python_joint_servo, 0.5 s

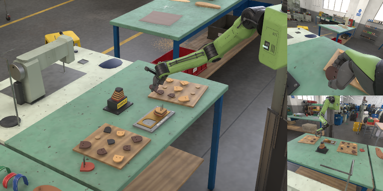R joints 4 42 70 -91 136, 346 -614 116, 19 -29 -94, -75 -66 5, 42, tips 15 17 124, 23 74 125, 6 74 125, -10 43 56. Torso joints 923. Base. Camera 1436 1238 1283, -42 -76 -49, -87 49 -1
arm.servo_j([0.067, 0.729, 1.223, -1.580, 2.374])
arm.gripper.move(0.042)
arm.move_thumb(0.015, 0.017, 0.124)
arm.move_index(0.023, 0.074, 0.125)
arm.move_middle(0.006, 0.074, 0.125)
arm.move_ring(-0.010, 0.043, 0.056)
torso.move(0.923)
base.move(0.000, 0.000, 0.000)

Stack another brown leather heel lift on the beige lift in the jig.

arm.servo_j([0.349, 0.517, 1.036, -1.934, 2.353])
arm.gripper.move(0.027)
arm.move_thumb(0.018, 0.049, 0.115)
arm.move_index(0.022, 0.058, 0.121)
arm.move_middle(0.006, 0.058, 0.120)
